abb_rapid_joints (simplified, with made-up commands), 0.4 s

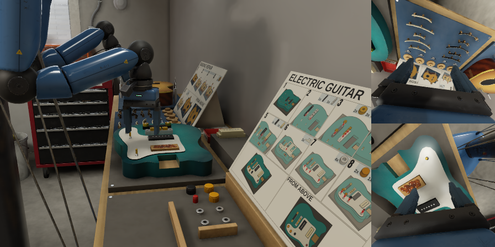R joints -11 -16 124 0 -108 -51, 322 -168 983, 0 -1 -100, -89 46 0, 76. L joints 21 -21 140 8 -98 -18, 352 286 1065, 37 0 -93, 0 100 0, 94. Torso joints 839. Base. Camera 151 -1036 1260, 32 90 -28, 94 -33 1
T_ROB_R: MoveAbsJ [-11.4,-16.3,124.2,-0.3,-108.1,-51.1], v10, fine, tool0;
T_ROB_R: g_MoveTo 76.5;
T_ROB_L: MoveAbsJ [20.6,-20.7,139.8,7.8,-98.4,-18.2], v10, fine, tool0;
T_ROB_L: g_MoveTo 94.0;
Set_torso [838.6];
Set_base [0.0,0.0,0.0];

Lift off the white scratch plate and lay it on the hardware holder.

T_ROB_R: MoveAbsJ [-32.7,-12.6,121.0,0.2,-108.8,-54.8], v300, fine, tool0;
T_ROB_L: MoveAbsJ [20.7,-20.7,139.8,7.8,-98.4,-18.3], v10, fine, tool0;
Set_base [0.1,0.2,0.0];
